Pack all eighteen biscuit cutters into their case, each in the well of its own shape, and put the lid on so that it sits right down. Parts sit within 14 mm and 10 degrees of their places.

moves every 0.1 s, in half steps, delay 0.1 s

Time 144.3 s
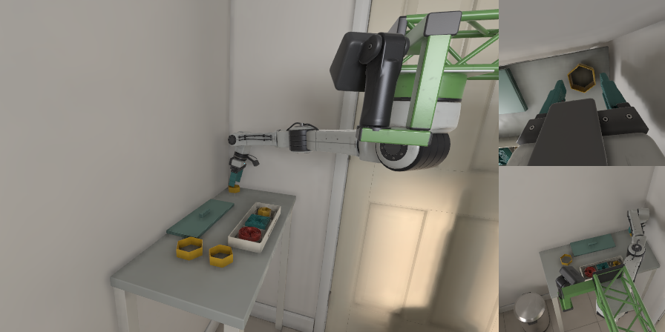C515 R485603539480598506531500595068e548533468

R500518500
hold
hold
hold
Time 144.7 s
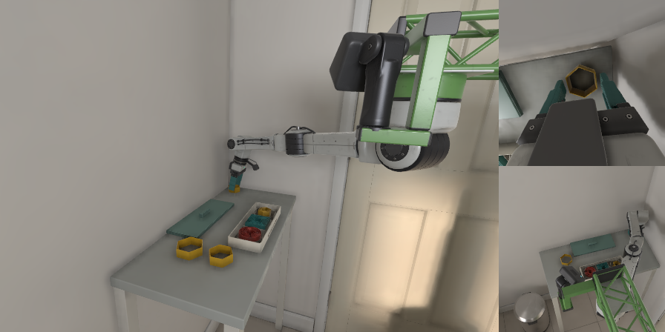C515 R484605540480598506531500595068e546534467

R500500500500500500484
hold
hold
R500498500
hold
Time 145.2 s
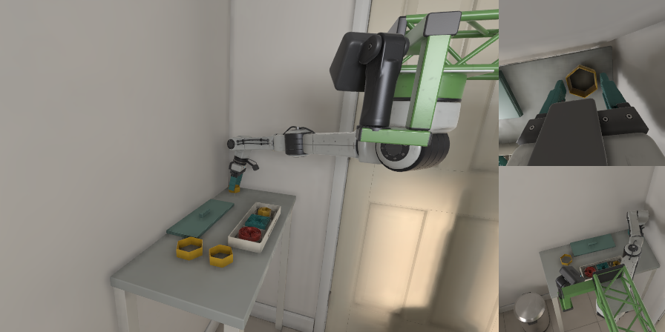C515 R484605540480598506531500595067e545534467

hold
R500494500
R500464500
R502434499
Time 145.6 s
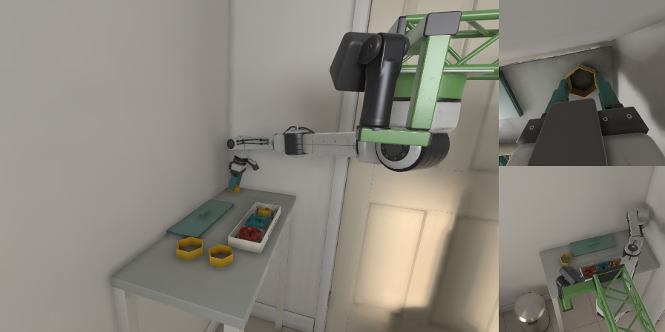C515 R484605539480598506531500595055e545534466

R509436488500502500500e579454541
R513460471500506500500e586460542
R520474464498508501500
R518472464498506501500
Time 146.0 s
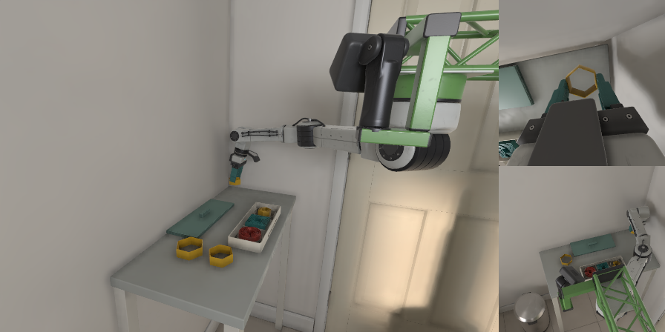C515 R486594537481598507533499594055e560526474

R522478452500508500500
R531486432500512500500
R543494416498516501500e592468517
R547498404498518501500
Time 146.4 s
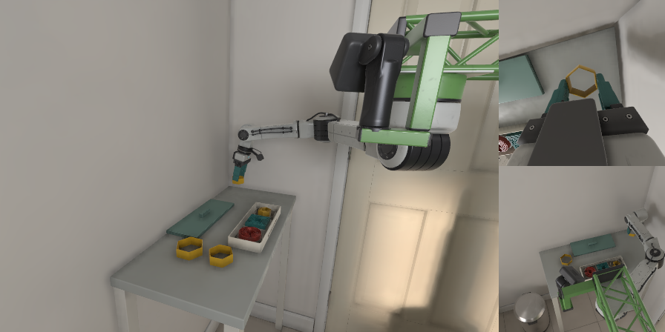C515 R491590527481598509539499592055e576521479

R548500398497520499500
R550502397497520499500
R550500397500520500500
R550500397500520500500e556482496
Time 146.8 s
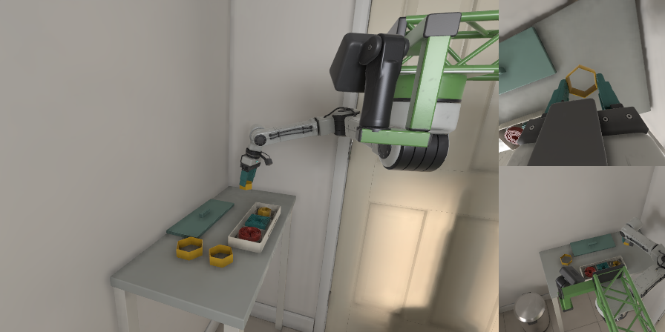C515 R502589504482598512553500585055e597514481

R549500396497520499500e546484495
R549502396497520499500e539488495
R548504401498520501500e532496495
R542510414500520500500
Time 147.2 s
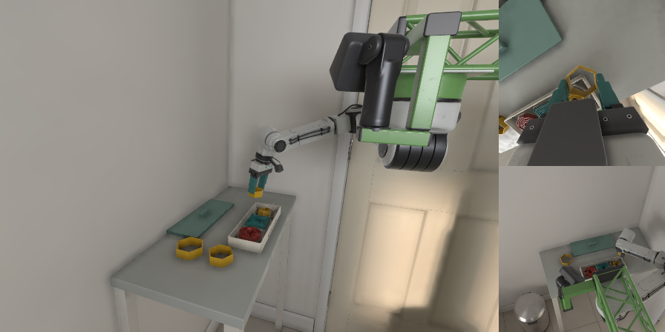C515 R511589485484598514564500577055e604512480

R532516434499518498500
R521520457499514498500
R512520477498510501500
R505516490
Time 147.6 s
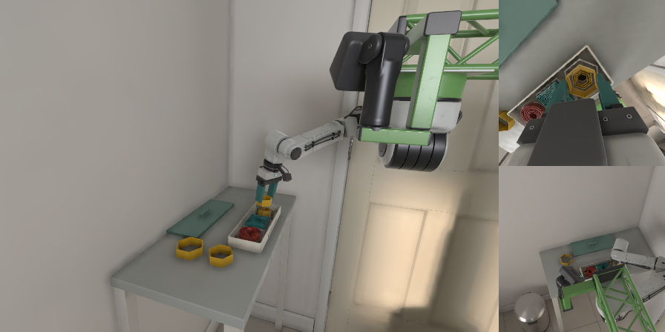C515 R519593470486598516574500567055e608515479

R502510499
hold
hold
hold
